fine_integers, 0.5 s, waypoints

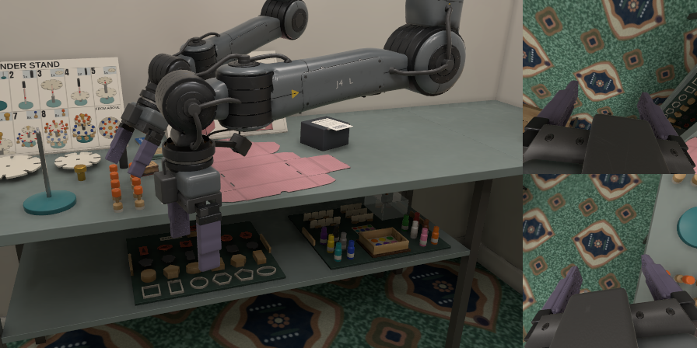R 405 -186 162, 57 10 -82, 17 -98 -1, 94. L 411 186 164, 0 0 -100, 0 -100 0, 94. Base. Camera 640 764 522, -47 -80 -38, -86 51 1
40479,-18617,16200,-29305,-2534,-9258,9400,41080,18612,16367,-31405,4,14,9400,0,0,0

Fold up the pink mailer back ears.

40408,-18604,16194,-29366,-2578,-9295,9400,41029,18677,16373,-31416,-1,0,9400,227,228,-3339
